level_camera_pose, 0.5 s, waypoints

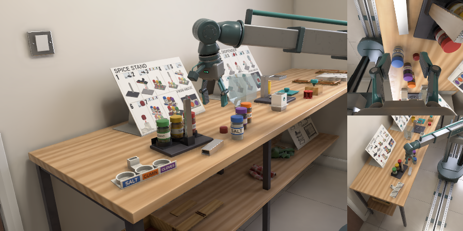R 118 231 962, 10 98 15, -78 -2 62, 57. Base. Camera 391, -2 27 96, 100 7 0
R530558491510598515422498562057 B500500500

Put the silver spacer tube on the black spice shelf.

R520576476519594527418500558057
